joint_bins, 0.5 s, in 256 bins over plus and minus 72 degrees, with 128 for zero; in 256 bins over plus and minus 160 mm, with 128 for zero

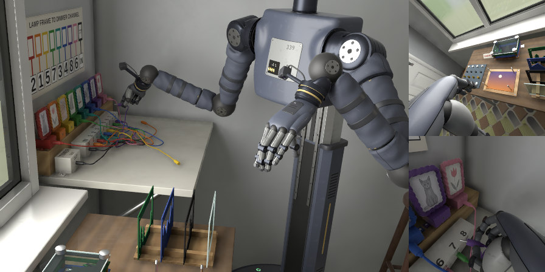R joints -12 23 51 103 -6 -79 86, 280 -712 98, 42 -24 -87, -50 -86 0, 1, tips 17 35 106, 21 56 108, 6 45 63, -10 43 56, -22 42 50. L joints 17 45 2 139 45 -107 33, 423 292 260, 0 0 -100, -100 0 0, 96, tips 15 12 123, 21 -106 124, 4 -106 125, -13 -107 122, -28 -104 102. Torso joints 754. Base. Camera 1149 934 646, -59 -74 -34, -79 61 5

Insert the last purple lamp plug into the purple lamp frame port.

148 138 119 101 112 124 144 0 129 124 130 127 131 130 128 128 128 128 128 128 128 128 128 128 128 128 128 128 128 128 255 128 128 128 128 128 128 128 128 128 128 128 128 128 128 128 128 128 128 128
